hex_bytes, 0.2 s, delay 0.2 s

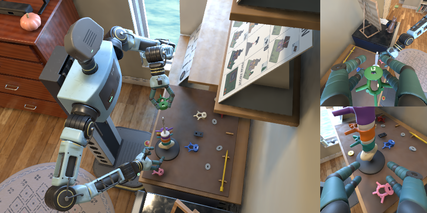R -134 1380 506, 53 64 55, 72 0 -69, 58, tips 19 -37 131, 19 37 131, -19 37 131, -19 -37 131. L -74 1093 635, 11 66 -75, -99 0 -14, 31, tips 19 23 131, 19 -24 131, -19 -26 131, -19 26 131. Base. Camera 2257, -7 87 50, 100 8 0

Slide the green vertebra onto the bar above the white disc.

8008008008008008007AE8008008008008008008008008008008008008088077F9800800800B9C8008008008008008008008147F38007F37FA800800800
